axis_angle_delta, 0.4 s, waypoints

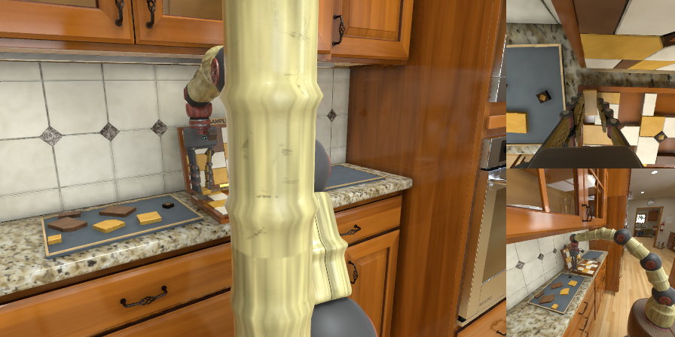R 636 -358 62, 1 0 -100, -27 -96 -1, 26. Base. Camera -121 322 351, 61 -76 -23, -78 -63 -2

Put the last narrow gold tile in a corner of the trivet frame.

position: -6.1 -15.1 0.0; rotation: -0.13 0.16 -0.98 2.8; gripper: 2.1
base: 0.0 0.0 0.0
